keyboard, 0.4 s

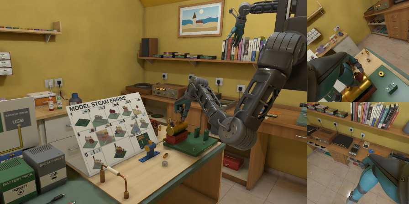R 535 -57 1550, -49 87 -2, 59 34 73, 96, tips 15 -12 123, 21 106 124, 4 106 125, -13 107 122. L 163 358 1114, 0 100 -1, 63 -1 -77, 5, tips 0 -33 125, 31 -61 125, 7 -44 70, -11 -42 62. Base. Camera 503, 0 24 97, 100 -1 0

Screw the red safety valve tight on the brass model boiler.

L> z8 thumb 15 0 0 index -13 -1 -1
